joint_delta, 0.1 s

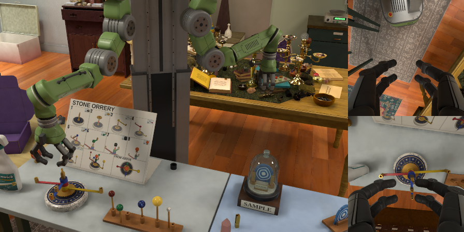R joints 35 -12 53 53 39 -117 -64, 422 -436 155, 0 0 -100, 38 93 0, 35, tips 18 -26 130, 18 25 130, -18 25 130, -18 -25 130. L joints 102 -30 42 97 126 140 13, 25 478 196, 0 0 -100, -98 18 0, 40, tips 18 28 147, 18 -28 147, -18 -28 147, -18 28 146. Torso joints 821. Base. Camera 1464 -211 847, -87 15 -46, 17 99 0

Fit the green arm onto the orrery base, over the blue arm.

R502492505507502498499500t500500500i500500500m500500500r500499500 L505502501496501500495499i500499499m500499499r500500500 B481513453
